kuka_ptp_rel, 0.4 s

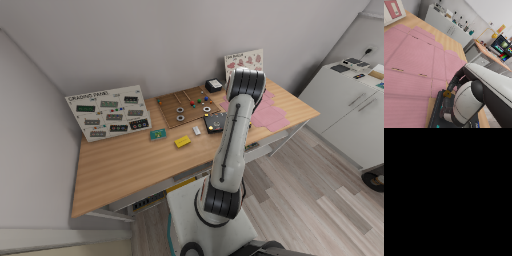R joints 38 40 86 -64 62 86, 513 -512 37, 0 -1 -100, -37 -93 1, 8, tips 24 44 155, 26 84 156, 9 64 92, -14 60 82, -31 59 74. Torso joints 471. Base. Camera 11 125 732, 58 -25 -78, -40 -92 0

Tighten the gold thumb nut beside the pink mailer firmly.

PTP_REL {A1 -0.98, A2 5.33, A3 -9.46, A4 0.16, A5 15.46, A6 3.41}
GRIP(0.0)
SET_thumb({thumb_x 0.4, thumb_y 2.4, thumb_z -2.0})
SET_index({index_x 0.6, index_y -2.7, index_z -1.8})
SET_middle({middle_x 0.0, middle_y 0.3, middle_z -1.4})
SET_ring({ring_x -0.4, ring_y 0.3, ring_z -1.1})
